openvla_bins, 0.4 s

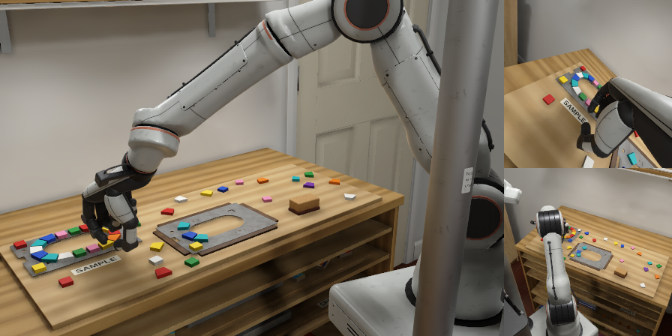R -285 162 1063, 1 94 33, -80 -19 58, 15, tips 25 41 154, 25 92 157, 9 62 105, -14 58 93, -30 55 84. Base. Camera 550, -1 -94 -33

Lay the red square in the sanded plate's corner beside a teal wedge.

85 149 83 129 168 143 27 128 128 128 128 128 128 128 128 128 128 128 128 128 128 128 128 128 128
